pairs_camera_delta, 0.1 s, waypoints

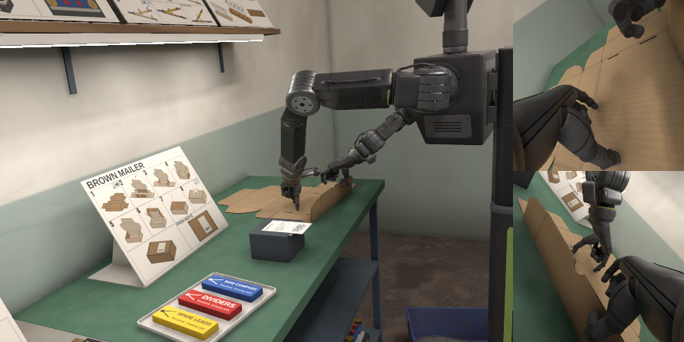R 269 54 1614, -17 95 28, -98 -17 -2, 30, tips 10 11 91, 13 70 92, 5 37 62, -8 34 55, -18 33 50. L 137 115 1601, 9 97 24, 7 23 -97, 48, tips 11 1 104, 13 -81 104, 5 -36 62, -8 -34 56, -18 -33 50. Base. Camera 517, -9 -97 -24

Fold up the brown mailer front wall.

R: position x=+5 y=+4 z=-3 rotation rx=-0.1 ry=+0.0 rz=-0.2 grip=+2 thumb thumb_x=+2 thumb_y=-2 thumb_z=+0 index index_x=+0 index_y=+0 index_z=+0 middle middle_x=+0 middle_y=+0 middle_z=-1 ring ring_x=+0 ring_y=+0 ring_z=-1 little little_x=+0 little_y=+0 little_z=+0 | L: position x=+3 y=+16 z=+1 rotation rx=+0.0 ry=+0.2 rz=-0.2 grip=-15 thumb thumb_x=+3 thumb_y=-7 thumb_z=+1 index index_x=+1 index_y=+12 index_z=+1 middle middle_x=+0 middle_y=+0 middle_z=-1 ring ring_x=+0 ring_y=+0 ring_z=+0 little little_x=+0 little_y=+0 little_z=+0 | base forward=+0 left=+0 turn_left=+0.0
